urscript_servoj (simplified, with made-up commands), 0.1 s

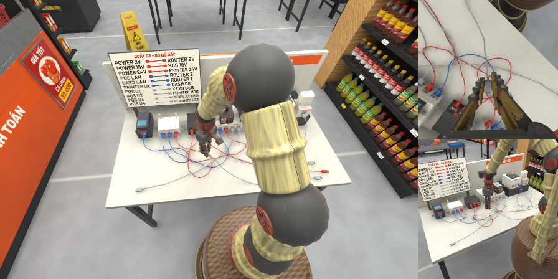R joints 1 9 31 107 1 32 -28, 505 -2 943, 0 1 -100, -44 90 0, 17. Torso joints 253. Base. Camera 44 166 1734, 54 -21 -82, -36 -93 0
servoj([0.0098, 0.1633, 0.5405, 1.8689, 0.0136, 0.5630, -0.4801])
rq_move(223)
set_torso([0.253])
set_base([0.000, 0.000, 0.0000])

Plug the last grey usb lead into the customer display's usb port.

servoj([0.0966, 0.2396, 0.5131, 1.7685, -0.0023, 0.6090, -0.3006])
rq_move(255)
set_base([0.000, 0.000, -0.0003])
